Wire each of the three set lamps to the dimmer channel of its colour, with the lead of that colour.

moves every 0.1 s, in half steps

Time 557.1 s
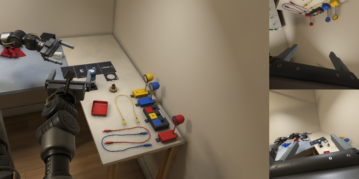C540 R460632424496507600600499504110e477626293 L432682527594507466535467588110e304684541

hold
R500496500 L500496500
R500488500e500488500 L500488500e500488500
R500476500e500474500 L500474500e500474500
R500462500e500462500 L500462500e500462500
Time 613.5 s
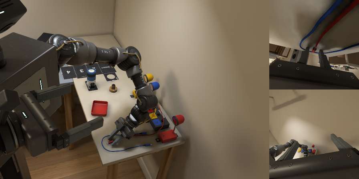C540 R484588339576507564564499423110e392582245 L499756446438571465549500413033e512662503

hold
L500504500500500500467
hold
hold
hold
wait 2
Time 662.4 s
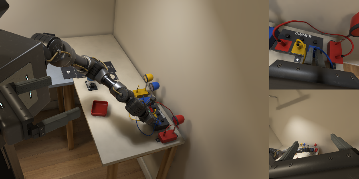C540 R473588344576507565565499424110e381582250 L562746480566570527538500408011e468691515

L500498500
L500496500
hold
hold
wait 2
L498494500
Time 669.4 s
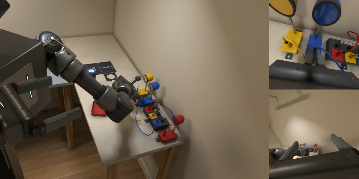C540 R473588345576507565565499424110e381582250 L543747524565571527538500408010e505683436

L500512500
L500518502
L500522502
hold
hold
L500522500
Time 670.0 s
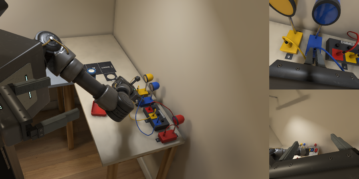C540 R472588344576507565565499424110e381582250 L543747524567569528538501407010e506683437

hold
hold
L500516500
L500510500
L500504500
L500498500
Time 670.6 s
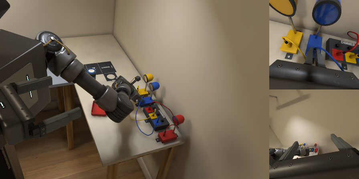C540 R473588345576507565565499424110e381582250 L543747524566570527538500408010e505683436

L500496500
hold
hold
L500496500500500500513
hold
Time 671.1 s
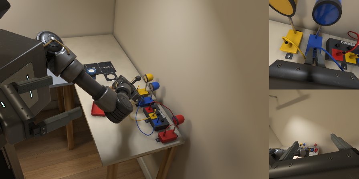C540 R473588345576507565565499424110e381582250 L543747525565571527538500408017e504684436

hold
hold
hold
L496498500
L488492497
L476478491
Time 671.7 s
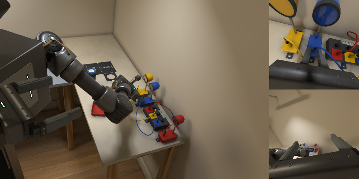C540 R473588345576507565565499424110e381582250 L542746524565571527538500408023e504684436

L469466487
L461458484
L455454484
L451448482
L447444482500500500540
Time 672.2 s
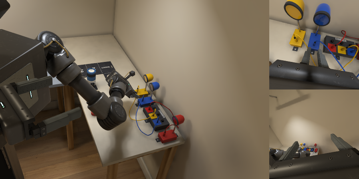C540 R473588345576507565565499424110e381582250 L532735520565571527538500408023e496692429

L445438481500500498540
L445436479500500498540
L447430478500500498540
L447428478500502500540
L449422480500502500540
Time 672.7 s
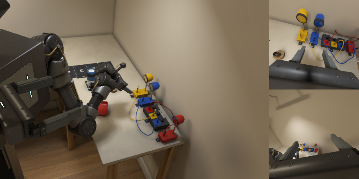C540 R473588345576507565565499424110e381582250 L519721515565571528539500408059e463715435

L453428482500502500540
L465446484500500500533
L480466491
L492484498
hold
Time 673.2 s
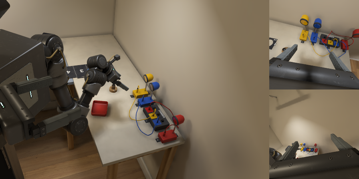C540 R473588344576507565565499424110e381582250 L510707511565571527538501408110e455719442

hold
hold
L500500500
hold
hold
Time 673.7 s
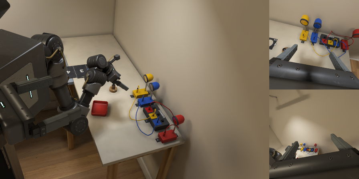C540 R473588345576507565565499424110e381582250 L510707511565571527538501408110e455719442

hold
hold
hold
hold
hold
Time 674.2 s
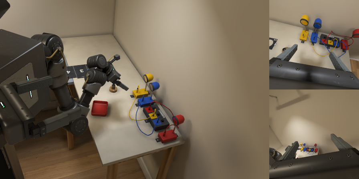C540 R473588345576507565565499424110e381582250 L510707511565571527538501408110e455719442

done
